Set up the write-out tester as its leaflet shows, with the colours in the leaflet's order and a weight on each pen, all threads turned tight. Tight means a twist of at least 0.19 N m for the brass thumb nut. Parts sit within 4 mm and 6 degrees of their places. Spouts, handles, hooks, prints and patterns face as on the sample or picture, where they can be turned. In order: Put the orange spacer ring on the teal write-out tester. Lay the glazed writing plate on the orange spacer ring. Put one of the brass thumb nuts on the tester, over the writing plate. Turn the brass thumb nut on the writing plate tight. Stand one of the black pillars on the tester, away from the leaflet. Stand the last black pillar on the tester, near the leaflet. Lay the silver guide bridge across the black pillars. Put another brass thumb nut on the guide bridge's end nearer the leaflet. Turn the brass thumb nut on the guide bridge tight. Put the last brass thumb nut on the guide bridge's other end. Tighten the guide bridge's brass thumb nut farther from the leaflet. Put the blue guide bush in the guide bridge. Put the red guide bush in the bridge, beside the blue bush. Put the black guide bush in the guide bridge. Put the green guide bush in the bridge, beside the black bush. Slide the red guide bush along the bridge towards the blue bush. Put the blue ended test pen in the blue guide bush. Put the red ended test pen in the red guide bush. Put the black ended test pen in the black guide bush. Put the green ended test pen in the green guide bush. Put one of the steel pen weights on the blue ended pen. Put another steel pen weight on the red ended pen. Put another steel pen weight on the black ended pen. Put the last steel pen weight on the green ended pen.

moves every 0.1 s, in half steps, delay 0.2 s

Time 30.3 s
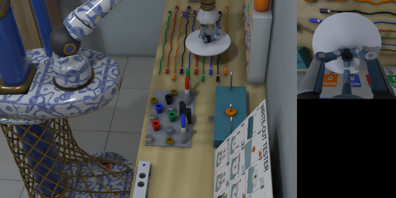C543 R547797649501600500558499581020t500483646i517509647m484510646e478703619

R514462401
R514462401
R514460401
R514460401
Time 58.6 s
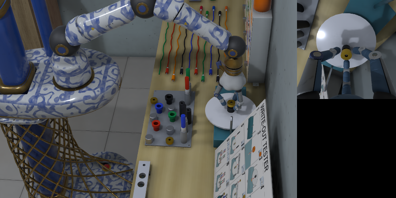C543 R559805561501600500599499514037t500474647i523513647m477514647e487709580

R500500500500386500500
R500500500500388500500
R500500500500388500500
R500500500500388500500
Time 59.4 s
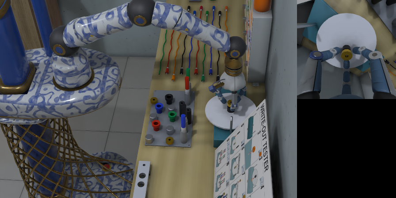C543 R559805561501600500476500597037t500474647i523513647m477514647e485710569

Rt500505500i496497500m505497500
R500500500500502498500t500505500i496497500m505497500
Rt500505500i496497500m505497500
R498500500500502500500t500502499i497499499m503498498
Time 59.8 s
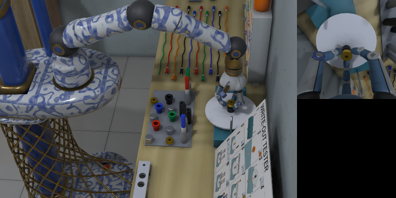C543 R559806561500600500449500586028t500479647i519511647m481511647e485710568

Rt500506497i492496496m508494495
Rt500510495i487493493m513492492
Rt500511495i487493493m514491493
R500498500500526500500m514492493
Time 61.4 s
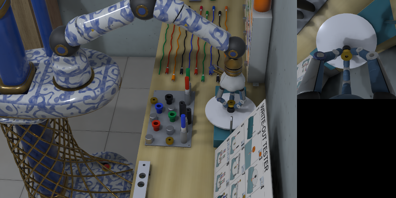C543 R559806561501600500600499508024t500480646i518510646m483510646e488710582

R500498500500612500500
R500498500500614500500
R500498498500614500500
R500496498500612500500
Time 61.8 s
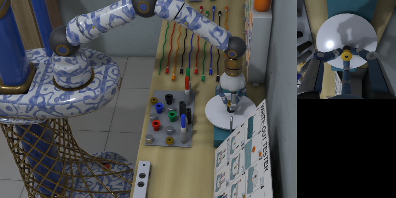C543 R559806561501600500573500432024t500480646i518510646m483510646e489711586

R500496500500612500500
R500498498500614500500
R500496498500614500500e504512530
R500496498498612500500
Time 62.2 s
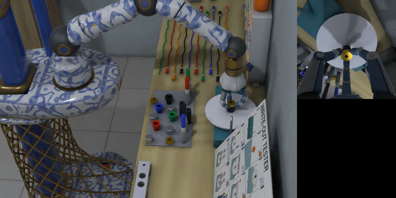C543 R559806562501600501498501400024t500480646i518510646m483510646e490713591

R500496500498612500500
R500496498500588500500t500506498i493497497m507496497
R500494498t500499500i500499500m501500500
Ri501500500m499500500
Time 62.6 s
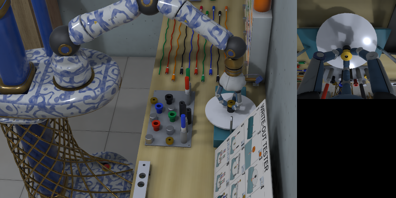C543 R559806561501600500426501433024t500480646i517510646m482510646e491716596

R500496500498496500500t500499500i502501500m499501500
Rt500499499m499501499
R500498500500498500500t500498499i503502499m498501499
Rt500496500i503502500m497501500
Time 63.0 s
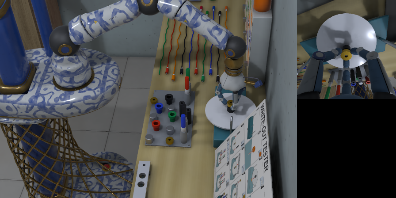C543 R559805561500600500420500439029t500478647i519510647m480511647e491716596

Rm498501500
hold
R500500500500474500500i501501500m499501500
R498500500500430500500
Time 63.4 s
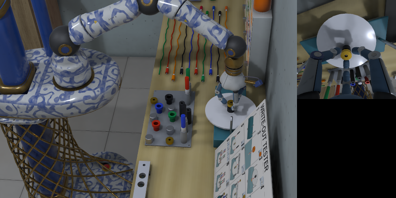C543 R559805561501600500421500439035t500474647i522512646m478512647e491716596

R498500500500398500500
R498500500500388500500
R500500500500388500500
R500500500500388500500
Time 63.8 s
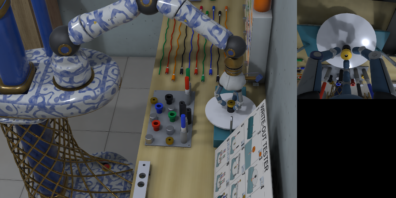C543 R559805561501600500464500407036t500474647i523513646m477513647e490713592

R500500500500388500500
R500500500500388500500
R500500500500388500500
R500500500500388500500
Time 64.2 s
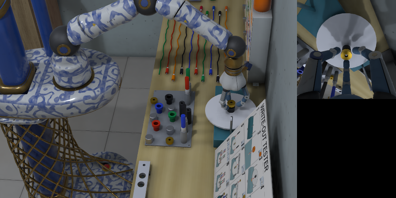C543 R559805561501600500545499410036t500474647i523513646m477513647e489711588

R500498500500388502500
R500498500500388502500e496498480
R500500500500388500500
R498500500500386500500
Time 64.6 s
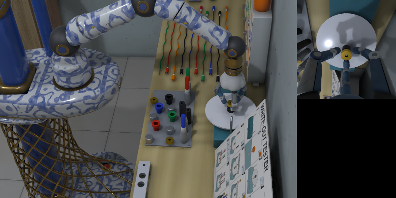C543 R559805561501600500596499473036t500474647i523513646m477513647e488710583

R498500500500386500500
R500500500500388500500
R500500500500388500500
R500498500500388500500
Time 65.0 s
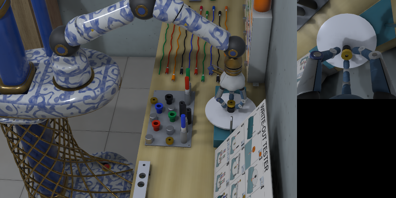C543 R559805561501600500585499553036t500474647i523513646m477513647e487709577

R500498500500388500500
R500500500500388500500
R500500500500388500500
R500500500500388500500
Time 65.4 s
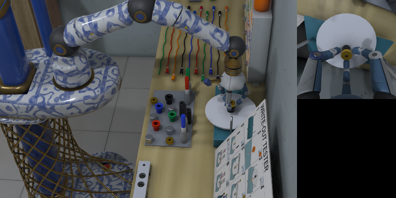C543 R559805561501600500518500598036t500474647i523513646m477513647e485709572

R500500500500412500500t500505500i496498500m505498500
R500504500500458500500
Rt500506500i496498500m505497500
R498502502500502500500t500506500i496498500m505497500
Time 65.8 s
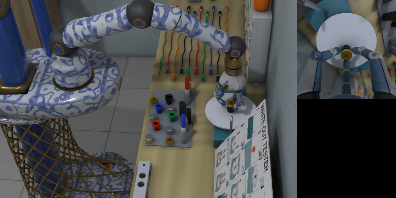C543 R559805561501600500450501587032t500476647i521512646m479512647e485710568

Rt500501500i499500500m501499500
Rt500505498i494497498m506496497
Rt500509495i489494495m511493494
R500500500t500512494i487493493m514492492
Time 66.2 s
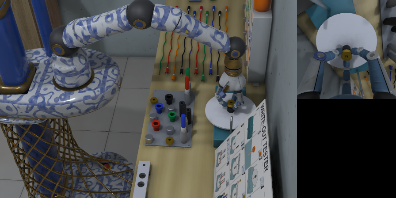C543 R559806561501600500450501587026t500479647i519510647m482510647e485710568

hold
Rm513493493
R500498500500526500500
R498498500500570500500e506496521
R498498500500602500500
